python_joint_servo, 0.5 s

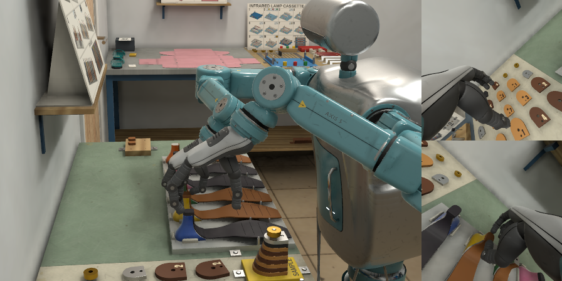R joints 107 6 -91 105 54 -95 99, 513 46 70, 1 0 -100, 100 -4 1, 9, tips 17 29 106, 19 63 108, 7 44 68. L joints 133 82 -91 118 84 -82 37, 498 379 208, 0 0 -100, -100 -1 0, 80, tips 15 1 125, 24 -94 125, 7 -94 125. Torso joints 164. Base. Camera 597 1209 602, -11 -94 -32, -99 12 2
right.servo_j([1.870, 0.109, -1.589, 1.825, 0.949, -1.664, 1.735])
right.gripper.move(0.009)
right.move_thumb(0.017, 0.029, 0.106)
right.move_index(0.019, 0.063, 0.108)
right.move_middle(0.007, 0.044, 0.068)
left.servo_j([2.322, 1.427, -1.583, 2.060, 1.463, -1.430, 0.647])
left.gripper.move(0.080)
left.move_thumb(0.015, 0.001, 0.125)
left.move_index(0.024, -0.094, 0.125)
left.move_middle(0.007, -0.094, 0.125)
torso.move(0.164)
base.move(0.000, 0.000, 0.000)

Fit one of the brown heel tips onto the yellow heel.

right.servo_j([1.840, 0.105, -1.615, 1.811, 0.924, -1.643, 1.738])
right.gripper.move(0.000)
right.move_thumb(0.019, 0.049, 0.097)
right.move_index(0.021, 0.045, 0.097)
right.move_middle(0.007, 0.044, 0.063)
left.servo_j([2.320, 1.422, -1.585, 2.051, 1.463, -1.428, 0.643])
left.move_index(0.024, -0.093, 0.125)
torso.move(0.163)
